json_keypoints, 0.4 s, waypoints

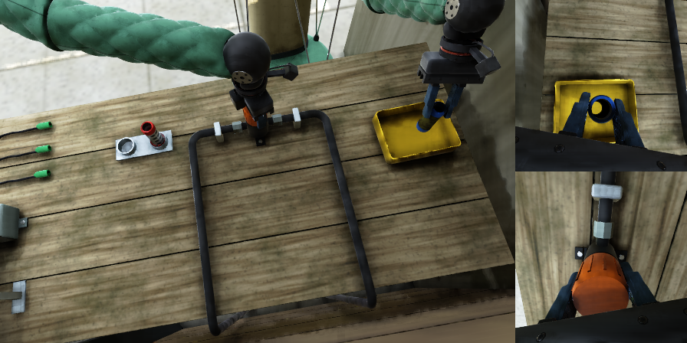R 590 -217 86, 0 1 -100, 96 27 0, 52. L 704 158 137, 51 -13 -85, -25 -97 0, 31. Camera 980 -245 809, -32 0 -95, 20 98 -6
{"right": {"points": [589.6, -218.2, 205.6, 554.7, -227.1, 85.5, 624.5, -207.6, 85.6]}, "left": {"points": [642.3, 173.7, 238.7, 697.6, 133.5, 136.8, 710.2, 182.6, 136.9]}}

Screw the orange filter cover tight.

{"right": {"points": [589.7, -216.7, 205.6, 563.9, -200.1, 85.7, 614.9, -233.6, 85.6]}, "left": {"points": [642.1, 174.4, 238.7, 698.3, 138.3, 137.0, 708.8, 177.8, 137.0]}}
